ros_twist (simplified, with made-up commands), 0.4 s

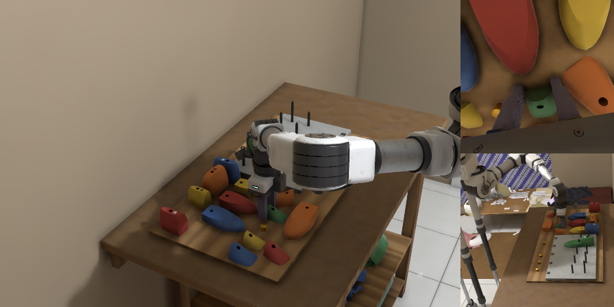R 683 18 24, 0 0 -100, -5 -100 0, 36. Base. Camera 199 1065 928, 41 -74 -54, -89 -46 -4

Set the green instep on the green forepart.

twist: {linear: {x: 0.006, y: -0.012, z: 0.099}, angular: {x: 0.00, y: 0.00, z: 0.00}}
gripper: {position: 0.026}
cmd_vel: {linear: {x: 0.000, y: 0.000}, angular: {z: 0.000}}
